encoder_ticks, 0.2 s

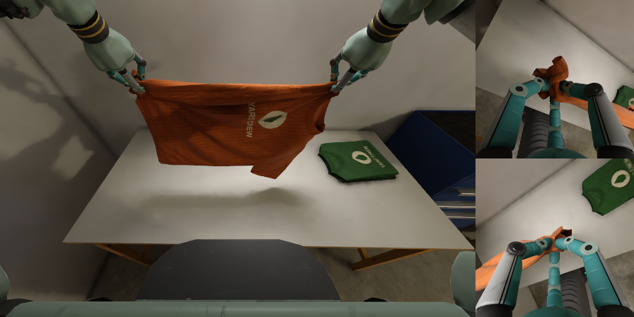R joints 109 48 -79 94 -134 118 -24, 583 -290 1328, 44 0 -90, -77 -50 -38, 5, tips 0 -12 145, 8 3 143, -10 5 143. L joints 127 47 -106 95 -113 98 -13, 577 288 1327, 44 0 -90, 78 -50 38, 7, tips 0 12 144, 10 -5 143, -10 -6 144. Torso joints 503. Base. Head 0 48. Camera 106 0 1536, 67 0 -75, 0 -100 0
3294,2590,1148,3117,519,3393,1770,5,0,-12,145,8,3,143,-10,5,143,3493,2587,843,3131,758,3161,1898,7,0,12,144,10,-5,143,-10,-6,144,503,0,0,2048,2049,2593

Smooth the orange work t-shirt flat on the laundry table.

3272,2569,1156,3068,503,3341,1766,8,0,6,133,-13,-8,127,13,-7,127,3464,2567,852,3083,743,3117,1896,6,0,-5,134,-12,7,128,12,7,127,503,0,0,2048,2047,2593
